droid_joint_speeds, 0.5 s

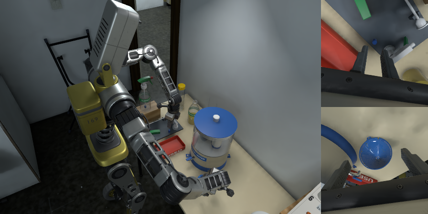R joints 13 79 -47 88 111 -53 41, 335 -409 83, 8 44 -89, -78 -53 -33, 105. L joints 92 0 -133 85 -79 52 23, 381 15 90, -7 8 -99, 83 56 -1, 27. Torso joints 483. Base. Camera -145 -829 1151, 35 65 -68, 87 -48 -1

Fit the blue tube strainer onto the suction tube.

[0.00, 0.00, 0.00, 0.00, 0.00, 0.00, 0.00, 0.05, -0.03, 0.00, 0.01, -0.03, -0.01, 0.01, 0.01, 0.75, 0.001, 0.000, 0.000, 0.000]
